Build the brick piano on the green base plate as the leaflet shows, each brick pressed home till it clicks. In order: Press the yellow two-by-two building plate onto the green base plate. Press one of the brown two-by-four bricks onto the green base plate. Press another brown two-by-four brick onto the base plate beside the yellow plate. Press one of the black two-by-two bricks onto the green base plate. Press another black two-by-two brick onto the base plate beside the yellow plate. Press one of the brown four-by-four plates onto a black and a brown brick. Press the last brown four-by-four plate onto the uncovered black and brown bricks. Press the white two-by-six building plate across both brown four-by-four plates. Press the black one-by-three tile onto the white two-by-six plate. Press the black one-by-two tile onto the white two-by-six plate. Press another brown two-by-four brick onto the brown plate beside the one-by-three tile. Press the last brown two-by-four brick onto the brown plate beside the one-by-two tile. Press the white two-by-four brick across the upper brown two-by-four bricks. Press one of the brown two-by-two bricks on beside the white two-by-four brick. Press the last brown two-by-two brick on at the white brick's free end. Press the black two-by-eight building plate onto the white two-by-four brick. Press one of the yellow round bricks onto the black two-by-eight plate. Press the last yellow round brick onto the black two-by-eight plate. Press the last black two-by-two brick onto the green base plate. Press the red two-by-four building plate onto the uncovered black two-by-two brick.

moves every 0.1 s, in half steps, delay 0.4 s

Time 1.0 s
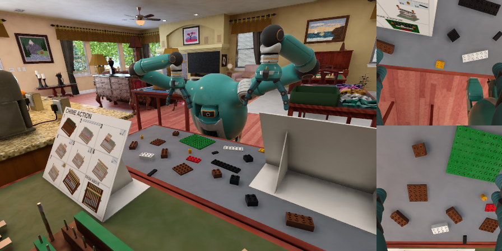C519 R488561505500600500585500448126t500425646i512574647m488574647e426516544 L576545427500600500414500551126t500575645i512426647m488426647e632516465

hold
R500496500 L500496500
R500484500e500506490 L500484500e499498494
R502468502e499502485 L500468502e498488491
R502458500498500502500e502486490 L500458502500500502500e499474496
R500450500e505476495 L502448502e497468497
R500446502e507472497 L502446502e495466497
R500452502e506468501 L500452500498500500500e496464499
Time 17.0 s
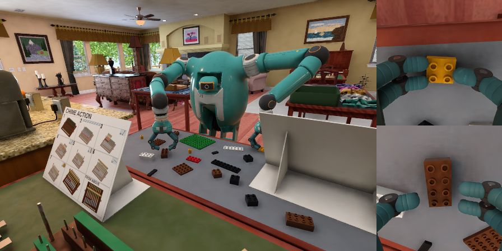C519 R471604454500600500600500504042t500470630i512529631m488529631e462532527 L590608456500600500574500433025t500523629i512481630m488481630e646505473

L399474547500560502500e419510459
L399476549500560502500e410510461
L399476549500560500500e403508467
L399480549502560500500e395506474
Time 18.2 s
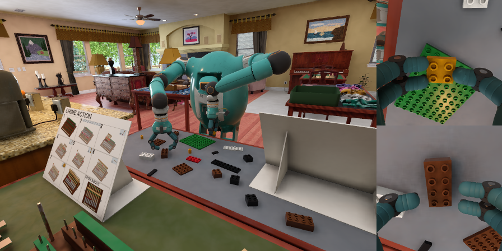C519 R471604454500600500600500504042t500470630i512529631m488529631e462532527 L528597484500600500457500410025t500523629i512481630m488481630e588512457

L488522506502514502500
L498512500502506502500
hold
hold
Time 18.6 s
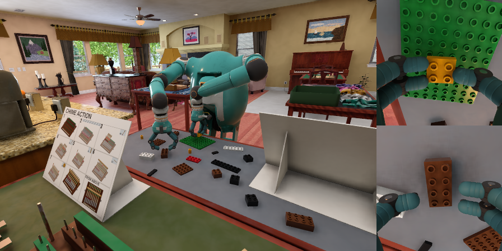C519 R471604454500600500600500504042t500470630i512529631m488529631e462532527 L512603491501600500430501429025t500523629i512481630m488481630e573518460

Lt500490495m500507498
hold
R501502504
R501506506500498502500
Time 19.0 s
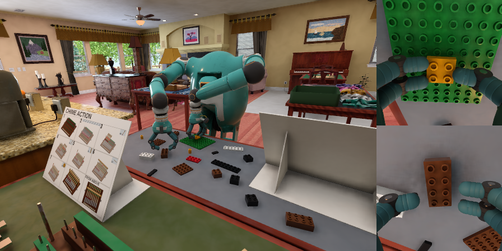C519 R471604454500600500600500504042t500470630i512529631m488529631e462532527 L512605491500600501427500432025t500523629i512481630m488481630e573519460

R499516506
R502522502
R502520500
R500514500
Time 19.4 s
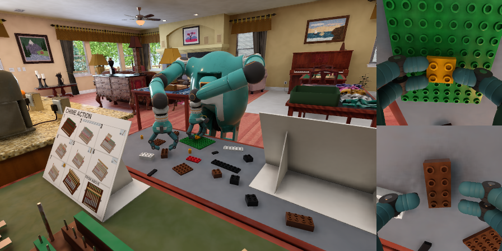C519 R471604455500600500600500504042t500470630i512529631m488529631e461532527 L512605491500600501427500432025t500523629i512481631m488481630e573519460

R500508500
hold
R500500500
Rt500506500i500496500m500496500
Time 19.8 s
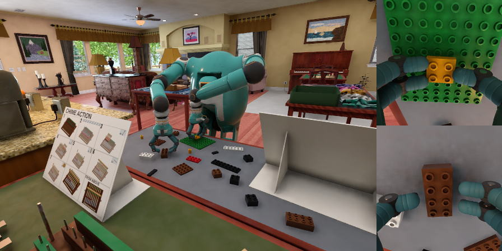C519 R471608455499600500600501505042t500470630i512529631m488529631e462534527 L512605491500600501427500432025t500523629i512481631m488481630e573519460

Rt500507500i500495500m500495500
Ri500495500m500495500
Ri500495500m500495500
Ri500495500m500495500
Rt500502500i500495500m500495500
